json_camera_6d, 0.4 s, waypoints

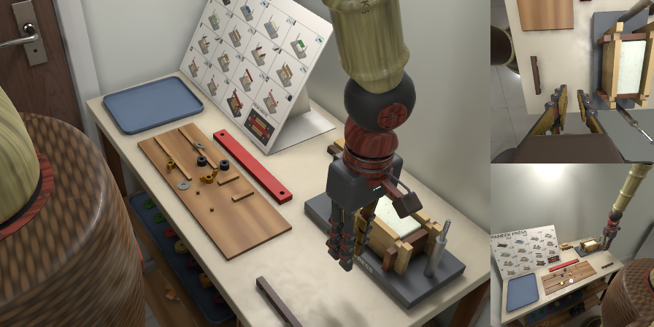R 160 130 803, 1 75 66, 84 -36 40, 21. Camera 732, 0 -75 -66
{"arm": {"position": [0.160, 0.130, 0.803], "rotation": [-0.541, -0.552, 0.634, 0.841, -0.361, 0.403], "gripper": 0.021}}

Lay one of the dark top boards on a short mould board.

{"arm": {"position": [0.057, 0.174, 0.799], "rotation": [-0.534, -0.559, 0.634, 0.845, -0.351, 0.403], "gripper": 0.021}}
